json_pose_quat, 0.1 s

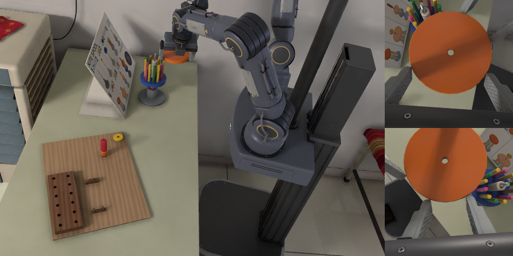R 427 -121 314, 14 37 -92, 93 -38 -1, 46. L 438 -26 315, 14 -38 -92, -94 -33 -1, 99. Base. Camera 227 1151 1100, 6 -73 -69, -97 -21 14
{"right": {"position": [0.427, -0.121, 0.314], "rotation": [0.118, -0.812, -0.546, -0.167], "gripper": 0.046}, "left": {"position": [0.438, -0.026, 0.315], "rotation": [0.115, 0.798, -0.568, 0.169], "gripper": 0.099}, "base": [0.000, 0.000, 0.000]}

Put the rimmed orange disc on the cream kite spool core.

{"right": {"position": [0.427, -0.117, 0.315], "rotation": [0.120, -0.811, -0.546, -0.173]}, "left": {"position": [0.434, -0.029, 0.316], "rotation": [0.121, 0.793, -0.572, 0.169], "gripper": 0.098}, "base": [0.007, -0.036, -0.040]}
